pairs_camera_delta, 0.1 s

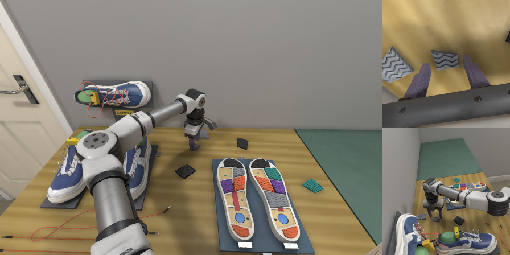R 16 70 773, 0 79 62, -38 57 -73, 55. Base. Camera 1368, 0 -78 -62

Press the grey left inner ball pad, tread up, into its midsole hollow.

position x=+0 y=+4 z=+3 rotation rx=+0.1 ry=+0.0 rz=+0.0 | base forward=+0 left=+0 turn_left=+0.0
